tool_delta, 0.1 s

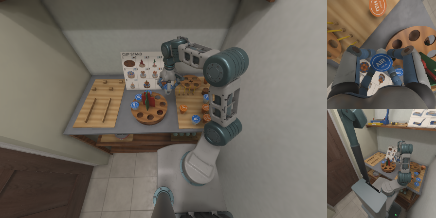R 32 543 530, -1 100 2, -100 -1 -1, 49, tips 0 -34 157, 34 0 157, 0 34 157, -34 0 157. Base. Camera 732, 0 84 54, 100 0 0

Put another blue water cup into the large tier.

R496547514499499482485t500502499i495500499m500495499r505500499
